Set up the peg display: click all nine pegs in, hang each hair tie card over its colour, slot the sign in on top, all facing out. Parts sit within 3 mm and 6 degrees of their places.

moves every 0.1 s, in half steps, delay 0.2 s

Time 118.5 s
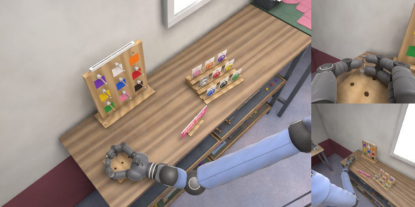C557 R438752350405507530530499595003t500487659i515513661m485513661e620716356

Rt500504500i500495500m500495500
Rt500501499i500499499m500499499
Rt500505495i500496496m500497497
Rt500510492i500492494m500493495
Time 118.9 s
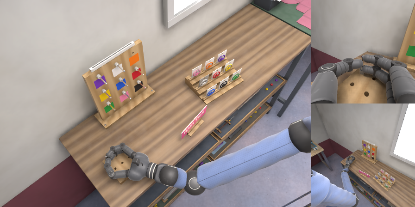C557 R438752350405507530530500595000t500488660i515509661m485509661e620716356

Rt500511492m500492495
Rt500512492i500490495m500491495
hold
hold
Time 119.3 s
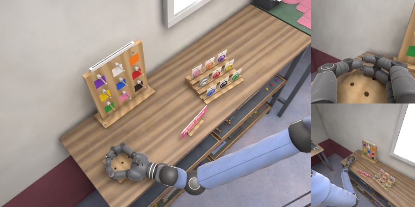C557 R438752350405507530530500595000t500489659i515509660m485509660e620716356

R501482498
R501464498503498499500
R508448506512488496500e518480563
R520438516524476490500e535464606
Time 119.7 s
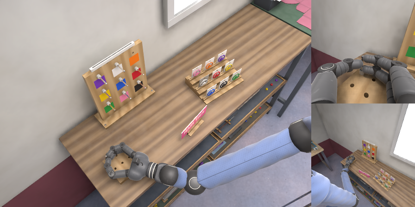C557 R438749350405507530530499595000t500489659i515509660m485509660e621716357

R530434530532468488500e551452628
R536434536536464486500
R539436538537460484500
R541436542540458484500
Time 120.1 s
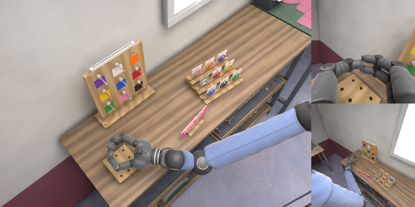C557 R443737355401511513510477597000t500489659i515509660m485509660e630707381

R544438549541456482500
R543438551542456480500e524370654
R545438555545454480500e518358645
R546440560545452480500e511356630
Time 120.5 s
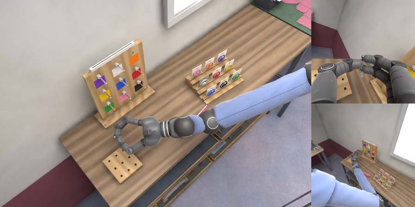C557 R452725365403523489479451585000t500489659i515509660m485509660e637685412

R545442562545452480500e505358614
R543444565543454479500
R541444564543454479500
R539444567543454479500
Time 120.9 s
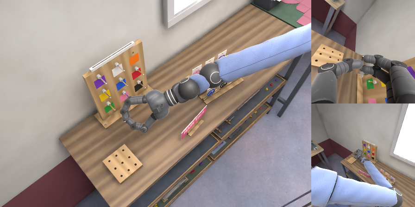C557 R462714377414542471449433554000t500489659i515509660m485509660e639658435

R537448566543454479500
R537450571543454479500e462388549
R535450574543454479500e453392541
R531452576544456477500e446398534
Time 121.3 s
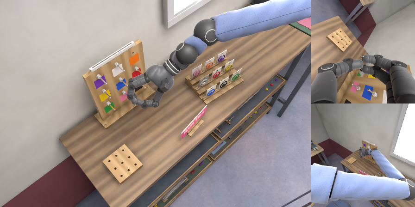C557 R470705391432563463429431512000t500489659i515509660m485509660e634635447

R529454575544456477500e436406527
R524456579546454478500e431410521
R517458582546456478500
R507464575539462481500
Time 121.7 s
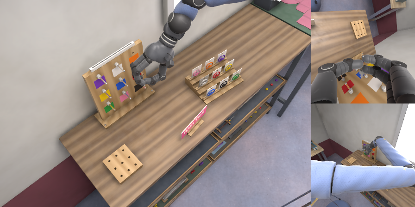C557 R477697408453582468423444468000t500489659i515509660m485509660e624616452

R499474562531470482500
R493484543523478487500
R489490527516486491500
R492494512
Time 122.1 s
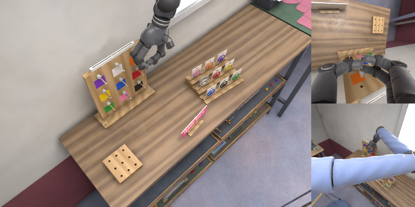C557 R478692422468593479429462441000t500489659i515509660m485509660e612604453

hold
hold
hold
hold
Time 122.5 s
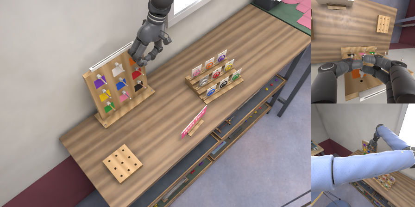C557 R477692424471594481430465438000t500489659i515509660m485509660e609603453

hold
R494498506
R487498513503500499500
R486498514
R487500508
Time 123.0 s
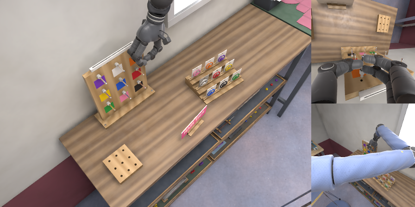C557 R475692426471594482430466437000t500489659i515509660m485509660e608603453

R491502503
R492504502
R493502503
R493500503
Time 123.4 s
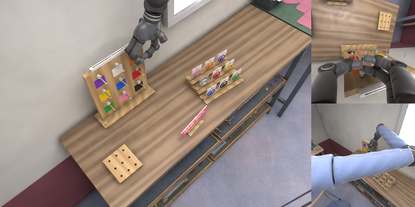C557 R473693428471594482430466437000t500489659i515509660m485509660e606603452

R491498506
R490496508i500490494m500492497
R491494510
R489494512
